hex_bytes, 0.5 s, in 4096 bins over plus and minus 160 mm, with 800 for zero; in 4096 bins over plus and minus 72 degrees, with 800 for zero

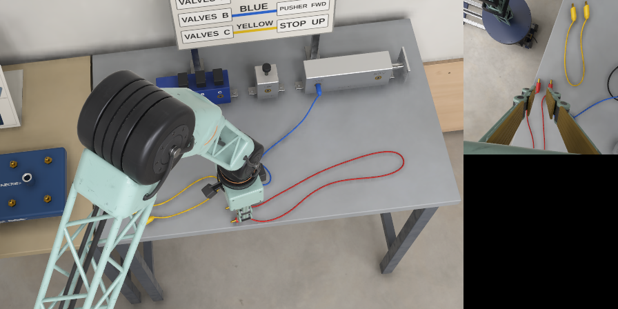R -42 1509 559, 0 100 2, -31 -2 95, 30. Camera 2426, -4 90 42, 100 4 0

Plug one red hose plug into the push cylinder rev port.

7FE7BD83480B7FC7DCD3C
